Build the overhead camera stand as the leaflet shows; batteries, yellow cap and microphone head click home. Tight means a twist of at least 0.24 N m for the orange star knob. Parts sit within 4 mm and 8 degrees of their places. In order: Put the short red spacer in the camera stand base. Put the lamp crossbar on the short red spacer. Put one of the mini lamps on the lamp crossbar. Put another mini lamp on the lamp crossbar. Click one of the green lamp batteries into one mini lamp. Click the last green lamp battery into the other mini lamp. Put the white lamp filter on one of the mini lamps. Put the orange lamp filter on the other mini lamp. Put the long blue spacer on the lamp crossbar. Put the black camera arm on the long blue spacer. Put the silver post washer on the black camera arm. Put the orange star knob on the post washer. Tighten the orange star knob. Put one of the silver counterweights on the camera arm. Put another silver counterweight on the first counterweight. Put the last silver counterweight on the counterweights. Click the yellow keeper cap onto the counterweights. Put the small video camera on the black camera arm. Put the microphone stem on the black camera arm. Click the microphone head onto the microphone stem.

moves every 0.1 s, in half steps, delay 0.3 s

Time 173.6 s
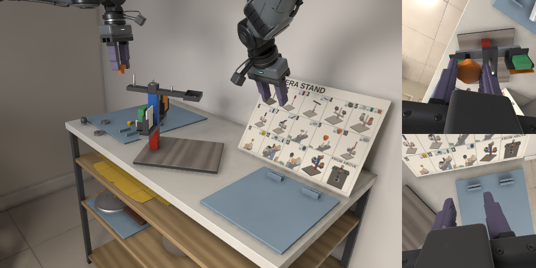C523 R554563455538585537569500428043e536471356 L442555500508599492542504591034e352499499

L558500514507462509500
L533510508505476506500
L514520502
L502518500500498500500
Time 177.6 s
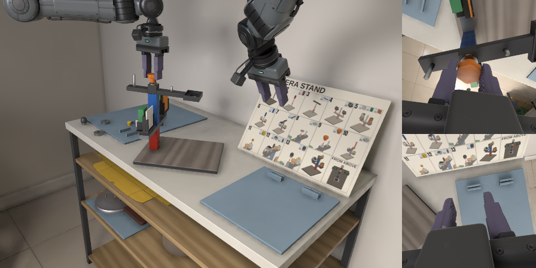C523 R554563455538585537569500428043e536471356 L465563505500600500580500439035e375510498

L500500502500604500500e512500466
L500500502500604500500
L500500502500604500500
L500500502500604500500
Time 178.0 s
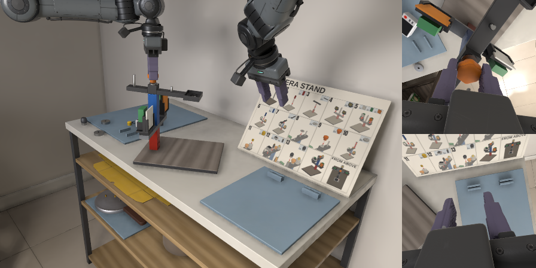C523 R554563455538585537569500428043e536471356 L465563505500600500512500401035e376510493

L500500502500604500500
L500500502500602500500
L500500500500604500500
L500500500500604500500
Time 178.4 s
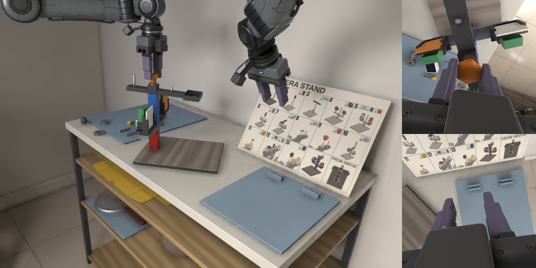C523 R554563455538585537569500428043e536471356 L465563505500600500437500422035e379510486

L500500500500604500500
L500500500500604500500
L500500500500602500500
L500500500500602500500
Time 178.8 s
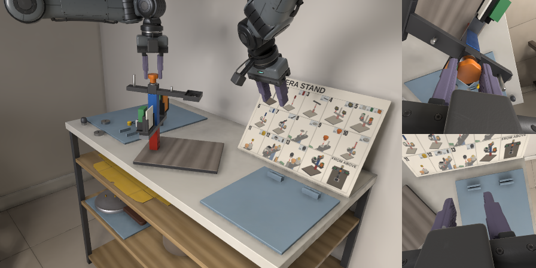C523 R554563455538585537569500428043e536471356 L465563505500600500400500490035e383510481

L500500500500604500500e518498484
L498500500500604500500e506500495
L498500500500600500510e504500496
L498500502500582500508e502500500
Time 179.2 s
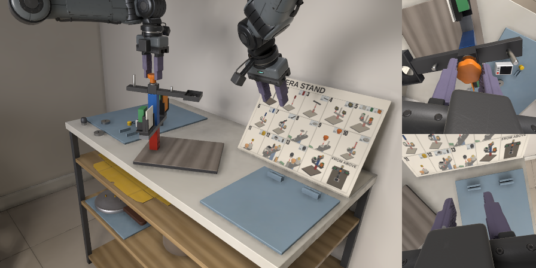C523 R554563455538585537569500428043e536471356 L465563505500600500423500564035e389510476

L498500502500560500500
L498500502500532500500
hold
hold
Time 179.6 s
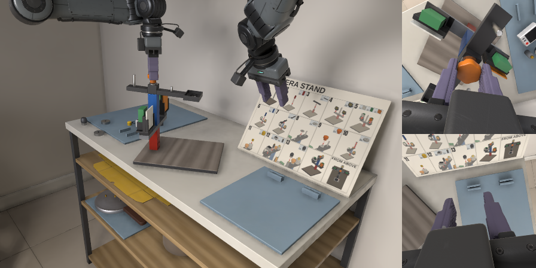C523 R555563455538585537569500428043e536471356 L465563505500600500478500598035e390510475

L502500498500500500500
hold
hold
hold
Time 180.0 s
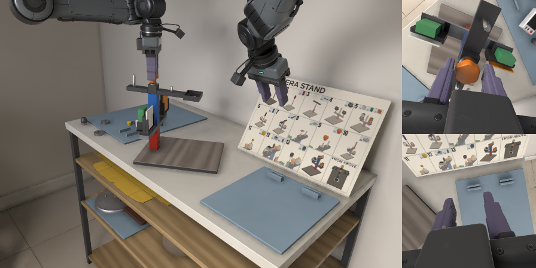C523 R554563455538585537569500428043e536471356 L465563505500600500499500600043e390509474

L500500500500478500500
L500500500500452500500
L500500500500428500500
L500500500500408500500
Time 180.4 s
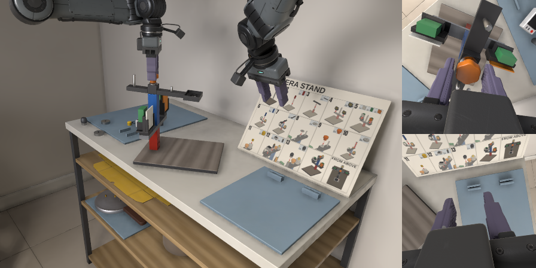C523 R554563455538585537569500428043e536471356 L465563505500600500499500600043e390509474

L500500500500400500500
L500500500500398500500
L500500500500398500500
L500500500500398500500
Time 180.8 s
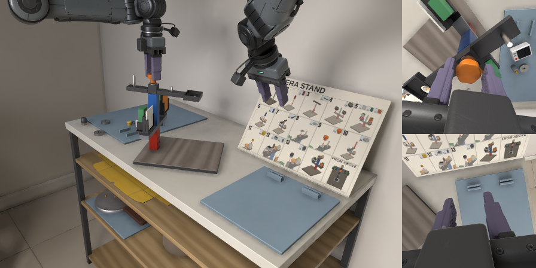C523 R554563455538585537569500428043e536471356 L465563505500600500441500581043e387510478

L500500500500398500500
L500500500500398500500
L500500500500398500500
L500500500500398500500
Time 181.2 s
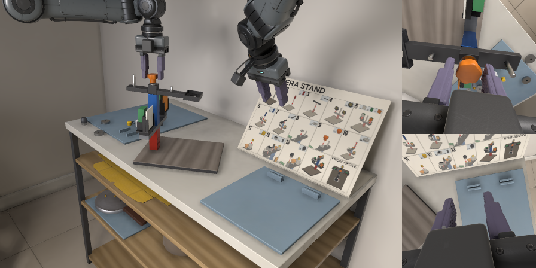C523 R554563455538585537569500428043e536471356 L465563505500600500401500515043e381510483

L500500502500396500500
L500500502500398500500
L500500500500398500500
L500498498500398500500
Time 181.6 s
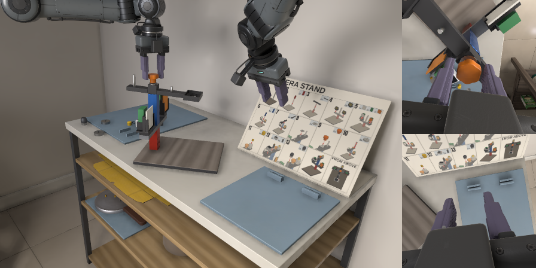C523 R554563455538585537569500428043e536471356 L465563505500600500419500441043e378510489

L500500500500398500500
L500500500500398500500
L500500500500398500500
L500500500500398500500
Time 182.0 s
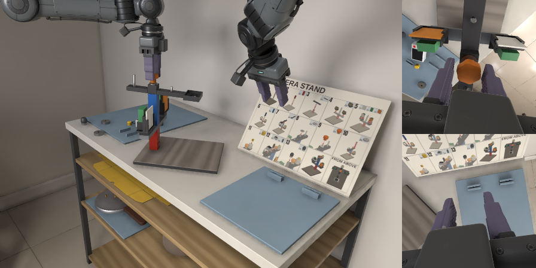C523 R554563455538585537569500428043e536471356 L465563505500600500485500401043e375510494

L500500500500398500500
L500500500500398500500
L500500500500398500500
L500500500500398500500
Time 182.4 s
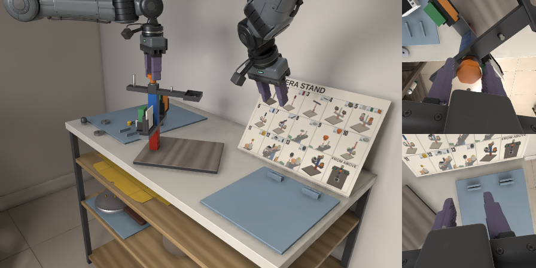C523 R554563455538585537569500428043e536471356 L465563505500600500559500419043e374510500

L500500500500398500500
L500500500500398500500
L500500500500398500500
L500500500500398500500
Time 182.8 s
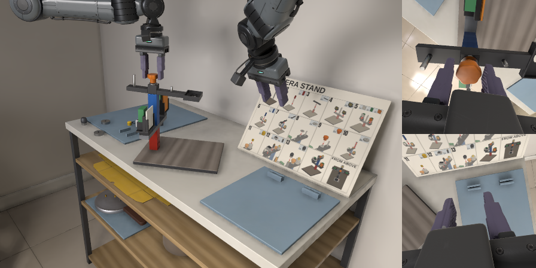C523 R554563455538585537569500428043e536471356 L465563505500600500597500475043e375510506

L500500500500398500500
L500500500500398500500
L500500500500398500500
L500500500500402500487
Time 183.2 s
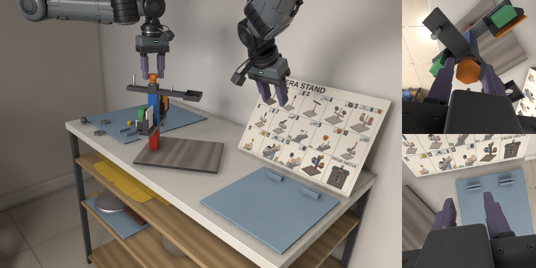C523 R554563455538585537569500428043e536471356 L465563505500600500586500551043e378510512

L500500500500420500500
L500500500500442500500
L500500500500470500500
L500500500500494500500
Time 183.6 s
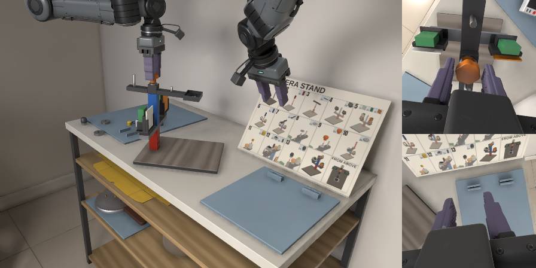C523 R554563455538585537569500428043e536471356 L465563505500600500518500598043e381510517

L500500502500520500500
L500500502500546500500
L500500502500574500493
L500500502500594500504
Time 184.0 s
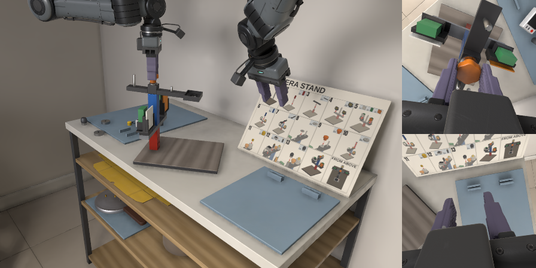C523 R554563455538585537569500428043e536471356 L465563505500600500502500600035e382510519

L500500502500600500500
L500500502500602500500
L500500502500604500500
L500500502500604500500
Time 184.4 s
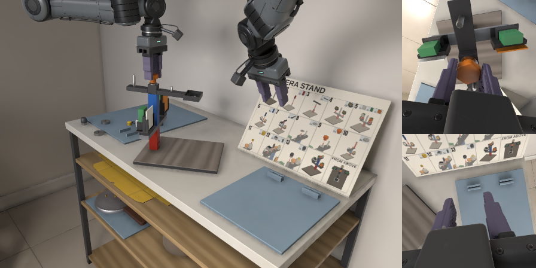C523 R554563455538585537569500428043e536471356 L465563505500600500557500582035e380510515

L500500502500602500500
L500500502500602500500
L500500502500602500500
L500500502500602500500
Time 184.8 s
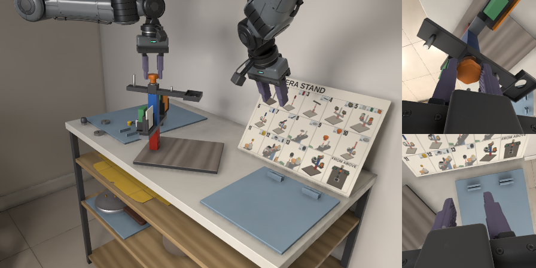C523 R554563455538585537569500428043e536471356 L465563505500600500596500527035e377510510

L500500502500602500500
L500500502500602500500
L500500502500602500500
L500500502500602500500
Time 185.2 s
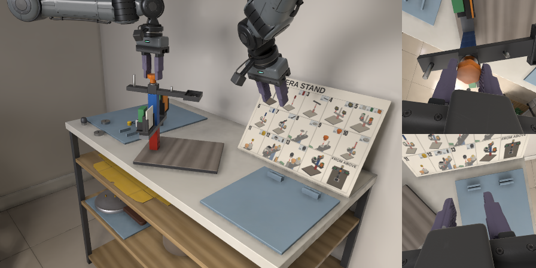C523 R554563455538585537569500428043e536471356 L465563505500600500582500443035e375510504

L500500502500604500500
L500500502500602500500
L500500502500602500500
L500500502500602500500
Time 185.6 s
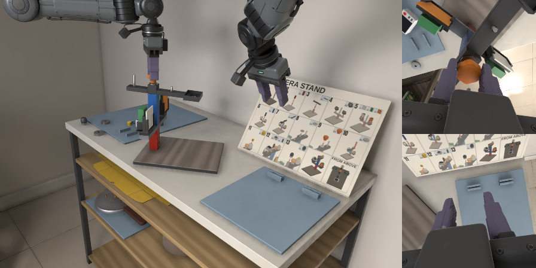C523 R554563455538585537569500428043e536471356 L465563505500600500518500402035e375510498

L500500502500602500500
L500500502500602500500
L500500502500602500500
L500500502500602500500
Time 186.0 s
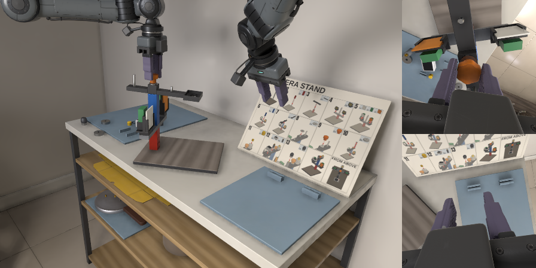C523 R554563455538585537569500428043e536471356 L465563505500600500443500418035e376510493

L500500502500602500500
L500500502500602500500
L500500502500602500500
L500500502500602500500
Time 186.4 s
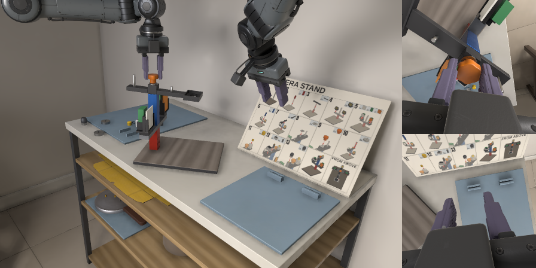C523 R554563455538585537569500428043e536471356 L465563505500600500402500482035e378510487

L500500502500602500500
L500500502500602500500
L500500502500602500500
L500500502500598500510
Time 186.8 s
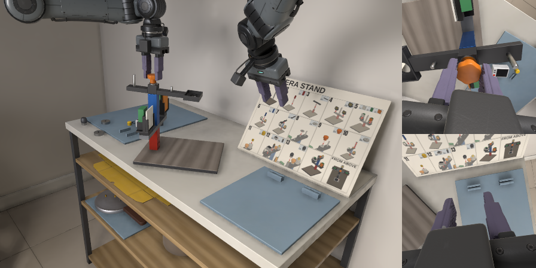C523 R554563455538585537569500428043e536471356 L465563505500600500418500557035e383510482

L500500502500580500508
L500500502500558500500
L500500502500530500500
hold
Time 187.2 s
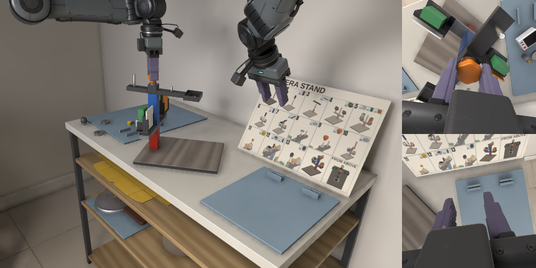C523 R554563455538585537569500428043e536471356 L465564505500600500472500596035e388510477

L500500498500500500500
hold
L500500500
hold
hold
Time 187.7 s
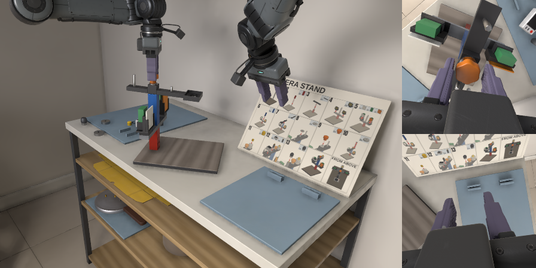C523 R554563455538585537569500428043e536471356 L465564505500600500499500600043e390510475

L500500500500478500500
L500500500500454500500
L500500500500428500500
L500500500500408500500
L500500500500400500500
L500500500500398500500
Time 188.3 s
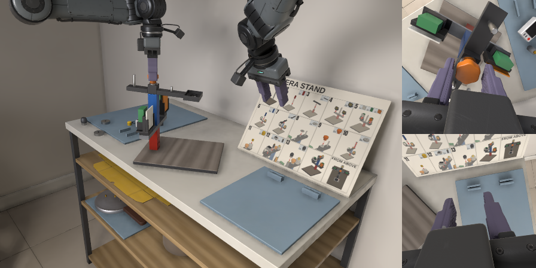C523 R554563455538585537569500428043e536471356 L465564505500600500487500599043e389510477

L500500500500398500500
L500500500500398500500
L500500500500398500500
L500500500502398500500
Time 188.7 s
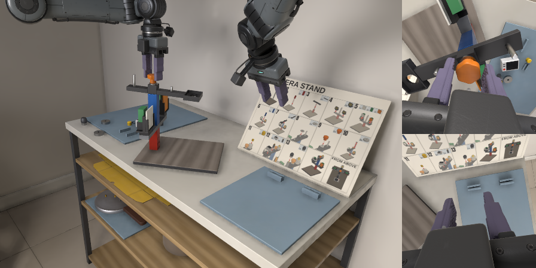C523 R554563455538585537569500428043e536471356 L465564505500600500426500568043e384510481

L500500500502398500500
L500500500500398500500
L500500500500398498500
L500500500500398500500
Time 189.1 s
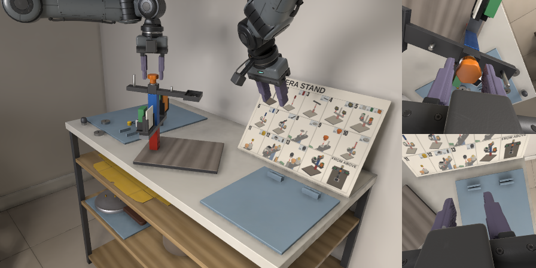C523 R554563455538585537569500428043e536471356 L465564505500600500401500486043e379510487

L500500500500398500500
L500500500500398500500
L500500500500398500500
L500500500500398500500
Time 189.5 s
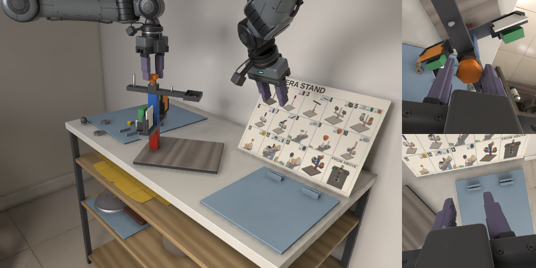C523 R554563455538585537569500428043e536471356 L465564505500600500440500420043e376510492

L500500500500398500500
L500500500500398500500
L500500500500398500500
L500500500500398500500
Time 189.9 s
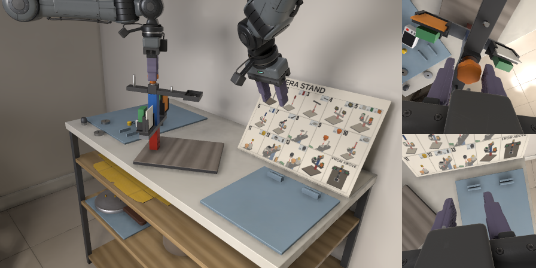C523 R554563455538585537569500428043e536471356 L465564505500600500514500401043e375510498

L500500500500398500500
L500500500500398500500
L500500500500398500500
L500500500500398500500
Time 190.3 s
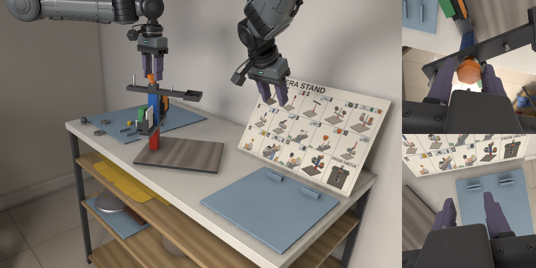C523 R554563455538585537569500428043e536471356 L465564505500600500580500440043e375510503

L500500500500398500500
L500500500500398500500
L500500500500398500500
L500500500500398500500
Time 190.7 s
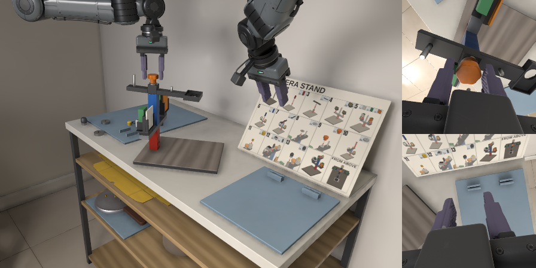C523 R554563455538585537569500428043e536471356 L465564505500600500599500514043e376510509

L500500500500398500500
L500500500500402500487
L500500500500420500500
L500500500500442502500
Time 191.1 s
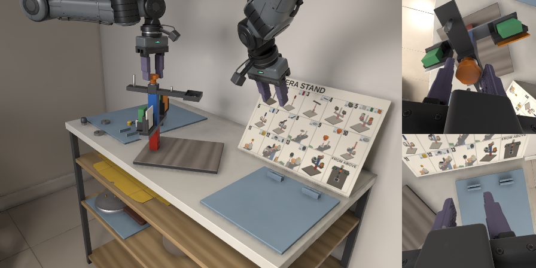C523 R554563455538585537569500428043e536471356 L465564505500600500560500580043e379510514

L500500500500470502500
L502500502500494500500
L502500502500520500500
L502500502500546500494
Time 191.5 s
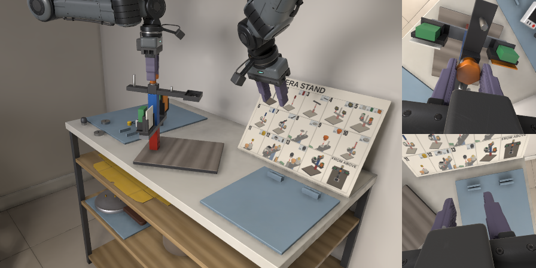C523 R554563455538585537569500428043e536471356 L465564505500600500508500600036e382510519

L502500502500574498500
L502500502500594498500
L502500502500602500500
L502500500500604500500
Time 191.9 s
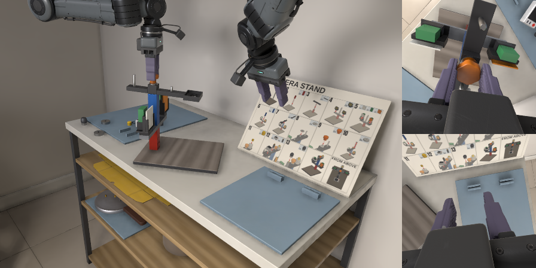C523 R554563455538585537569500428043e536471356 L465564505499600500515500599035e382510518

L502500500500604500500
L500500500500602498500
L500500500500602500500
L500500500500602500500
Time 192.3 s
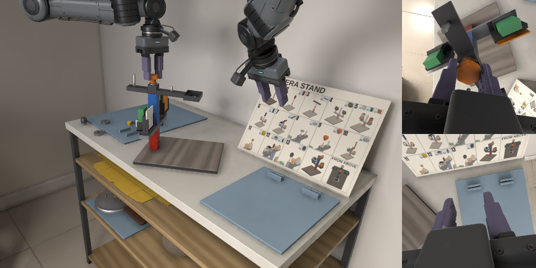C523 R554563455538585537569500428043e536471356 L465564505499600500572500570035e379510513

L500500500498602500500
L500500500498604500500
L500500500500602500500
L500500500500602500500
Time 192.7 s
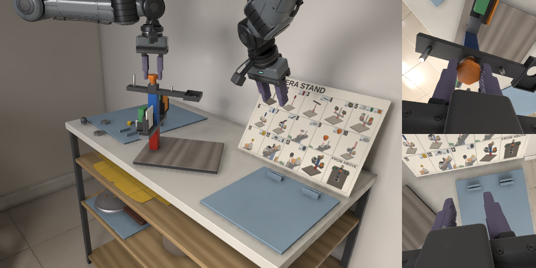C523 R554563455538585537569500428043e536471356 L465564505500600500599500489035e376510508

L498500500500602500500
L498500500500602500500
L498500500500602500500
L498500500500602500500
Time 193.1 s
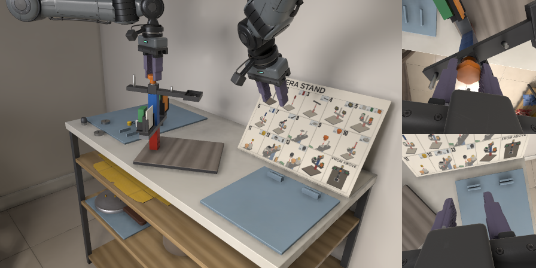C523 R554563455538585537569500428043e536471356 L465564505500600500562500421035e375510502

L498500502500602500500
L498500502500602500500
L498500502500602502500
L498500502500602502500
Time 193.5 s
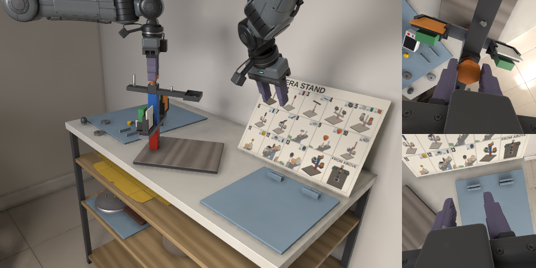C523 R555563455538585537569500428043e536471356 L465564505500600500488500401035e375510496

L498500502500602500500
L498500502500604500500
L498500504500602500500
L498500504500602500500
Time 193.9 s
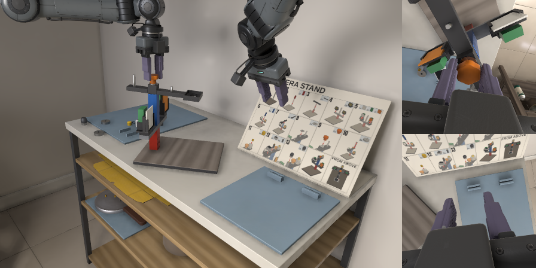C523 R554563455538585537569500428043e536471356 L465564505500600500428500430035e377510491

L500500504502602500500
L500500504502602500500
L500500504500602500500
L500500504500602500500
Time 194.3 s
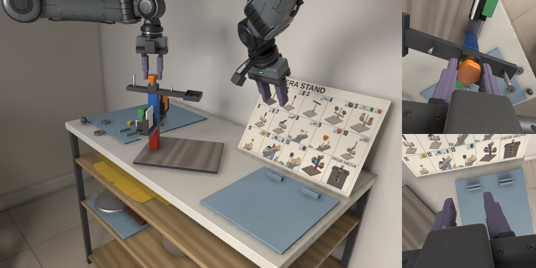C523 R555563454538585537569500428043e536471356 L465564505500600499401500512035e380510485

L500500504502602500500
L500500502502600500510
L500500502500580500508
L502500502500558500500
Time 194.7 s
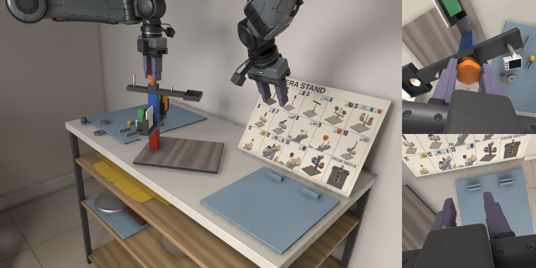C523 R554563455538585537569500428043e536471356 L465564505500600499431500572035e385510479

L502500502502530500500
hold
L500500500500500500500
hold
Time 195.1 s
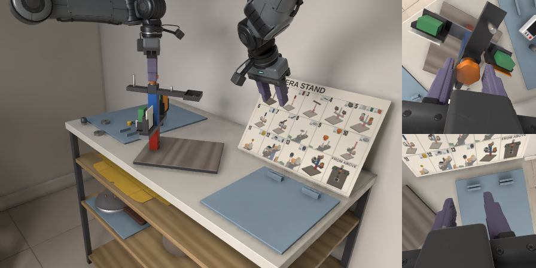C523 R554563455538585537569500428043e536471356 L465564505500600500490500600044e389510476

hold
hold
L500500500500478500500
L500500500500454500500
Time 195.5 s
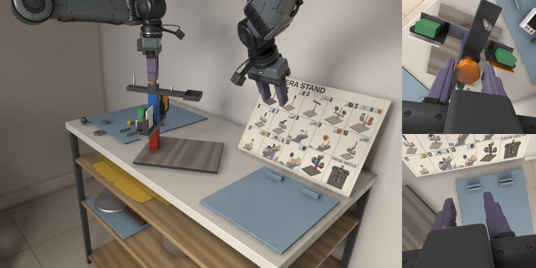C523 R554563455538585537569500428043e536471356 L465564505500600500499500600043e389510476

L500500500500428500500
L498500500500406500500
L500498500500400500500
L500500500500398500500
